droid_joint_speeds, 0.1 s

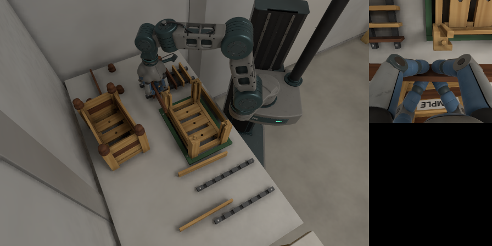R joints 36 54 12 92 0 75 -80, 198 -477 193, 0 -1 -100, 99 -16 0, 12, tips 0 -16 156, 16 0 156, 0 15 156, -15 0 157. Torso joints 587. Base. Camera 809 -260 979, -51 -7 -86, -15 99 1

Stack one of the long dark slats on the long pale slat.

[-0.42, 0.08, -0.51, 0.40, 0.05, 0.09, 0.22, 1.00, 0.000, 0.000, 0.000, 0.000, 0.000, 0.000, 0.000, 0.000, 0.000, 0.000, 0.000, 0.000, 0.000, 0.000, 0.000, 0.00]
